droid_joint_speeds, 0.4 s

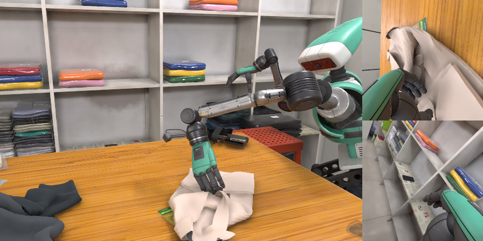R joints 80 33 -29 122 37 -112 42, 561 -153 204, 20 -1 -98, 98 1 20, 96, tips 15 -12 123, 21 106 124, 4 106 125, -13 107 122, -28 104 102. L joints -23 121 14 70 104 -95 82, 444 577 27, -40 -37 -84, 22 -93 30, 32, tips 15 -24 124, 21 -70 125, 4 -70 125, -13 -71 121, -27 -73 109. Torso joints 108. Camera 172 1434 484, 39 -88 -27, -91 -41 1

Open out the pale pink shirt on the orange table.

[0.00, 0.00, 0.00, 0.00, 0.00, 0.00, 0.00, 0.00, 0.000, 0.000, 0.000, 0.000, 0.000, 0.000, 0.000, 0.000, 0.000, 0.000, 0.000, 0.000, 0.000, 0.000, 0.000, 0.34, -0.17, -0.17, 0.31, -0.15, -0.07, 0.13, 0.67, 0.000, 0.000, 0.000, 0.000, 0.000, 0.000, 0.000, 0.000, 0.000, 0.000, 0.000, 0.000, 0.000, 0.000, 0.000, 0.000]
